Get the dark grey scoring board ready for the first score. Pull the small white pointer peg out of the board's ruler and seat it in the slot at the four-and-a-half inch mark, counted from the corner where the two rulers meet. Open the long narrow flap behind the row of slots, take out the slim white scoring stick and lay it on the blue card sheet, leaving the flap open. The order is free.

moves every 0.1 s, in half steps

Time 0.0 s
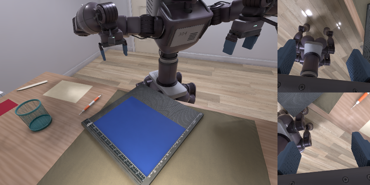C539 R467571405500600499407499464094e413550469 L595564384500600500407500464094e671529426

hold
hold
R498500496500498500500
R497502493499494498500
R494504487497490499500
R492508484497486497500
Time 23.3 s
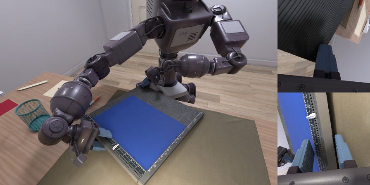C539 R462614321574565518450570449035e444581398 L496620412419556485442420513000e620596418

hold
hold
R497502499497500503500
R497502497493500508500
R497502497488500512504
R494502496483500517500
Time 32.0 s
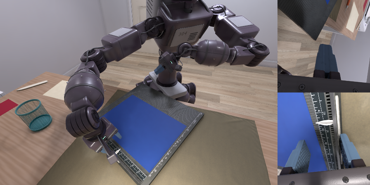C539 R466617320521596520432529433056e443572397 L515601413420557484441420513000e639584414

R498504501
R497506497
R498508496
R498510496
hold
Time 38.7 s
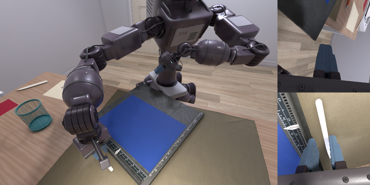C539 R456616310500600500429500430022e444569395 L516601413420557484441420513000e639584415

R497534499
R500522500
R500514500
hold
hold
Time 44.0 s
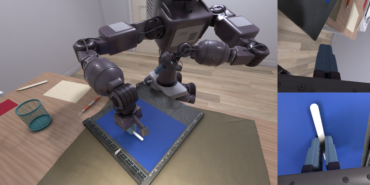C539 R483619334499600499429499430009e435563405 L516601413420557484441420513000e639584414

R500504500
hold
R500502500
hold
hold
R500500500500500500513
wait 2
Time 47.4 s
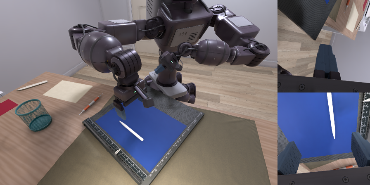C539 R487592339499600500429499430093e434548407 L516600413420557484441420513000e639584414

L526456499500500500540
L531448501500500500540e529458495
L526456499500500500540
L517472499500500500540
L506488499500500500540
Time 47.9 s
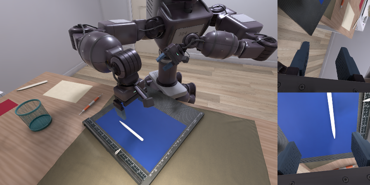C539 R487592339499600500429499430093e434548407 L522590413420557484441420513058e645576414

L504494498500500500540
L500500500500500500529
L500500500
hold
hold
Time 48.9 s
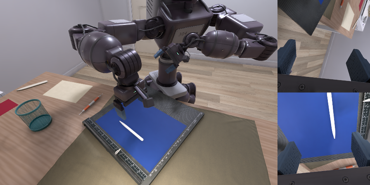C539 R487592339499600500429499430093e434548407 L522590413420557484441420513094e645576414

done
